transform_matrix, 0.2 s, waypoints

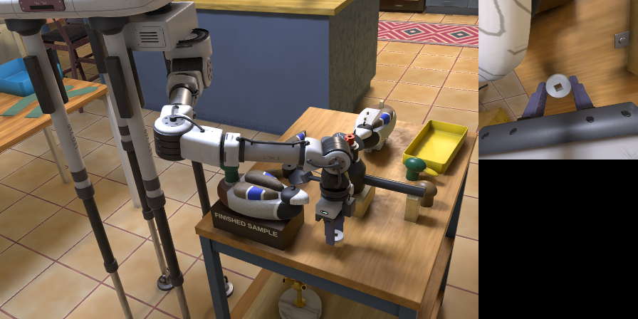R 694 -305 867, 0 -1 -100, 29 96 -1, 39. Base. Camera 805 -1153 1635, -31 79 -53, 95 30 -11
matrix: -0.957 0.289 -0.003 0.694 0.289 0.957 -0.008 -0.305 0.001 -0.008 -1.000 0.867; gripper: 0.039
base: 0.000 0.000 0.000

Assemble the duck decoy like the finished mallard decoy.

matrix: -0.955 0.297 -0.004 0.697 0.297 0.955 -0.008 -0.301 0.001 -0.009 -1.000 0.925; gripper: 0.030
